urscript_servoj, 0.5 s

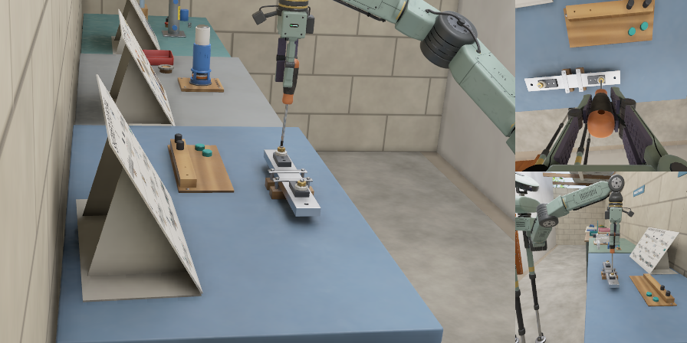R joints 66 122 -88 53 -65 110 -4, 708 -346 233, 1 -1 -100, -8 -100 1, 30. Torso joints 583. Base. Camera 1107 1438 681, -18 -92 -35, -98 17 7
servoj([1.1581, 2.1217, -1.5286, 0.9265, -1.1405, 1.9128, -0.0621])
rq_move(190)
set_torso([0.583])
set_base([0.000, 0.000, 0.0000])

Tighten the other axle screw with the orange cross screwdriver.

servoj([1.1437, 2.1702, -1.6494, 0.9019, -1.0409, 1.8788, 1.0638])
rq_move(255)
set_base([0.000, 0.000, -0.0001])
